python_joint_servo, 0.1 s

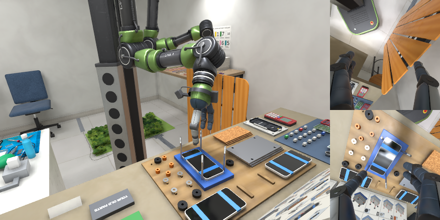R joints 28 -8 106 -39 -88 -105, 351 -445 140, 0 0 -100, 27 96 0, 81, tips 0 -50 145, 12 48 147, -12 49 147. L joints -6 -17 125 -38 -93 -114, 372 260 210, 0 0 -100, 38 92 0, 126, tips 0 75 145, 12 -74 147, -12 -74 147. Torso joints 840. Base. Camera 377 -976 429, -23 90 -37, 97 22 -7
right.servo_j([0.496, -0.144, 1.850, -0.676, -1.534, -1.826])
right.gripper.move(0.081)
right.move_thumb(0.000, -0.050, 0.145)
right.move_index(0.012, 0.048, 0.147)
right.move_middle(-0.012, 0.049, 0.147)
left.servo_j([-0.097, -0.297, 2.184, -0.665, -1.627, -1.993])
left.gripper.move(0.126)
left.move_thumb(0.000, 0.075, 0.145)
left.move_index(0.012, -0.074, 0.147)
left.move_middle(-0.012, -0.074, 0.147)
torso.move(0.840)
base.move(0.000, 0.000, 0.000)

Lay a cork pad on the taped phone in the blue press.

right.servo_j([0.477, -0.175, 1.959, -0.631, -1.482, -2.023])
right.move_thumb(0.000, -0.049, 0.145)
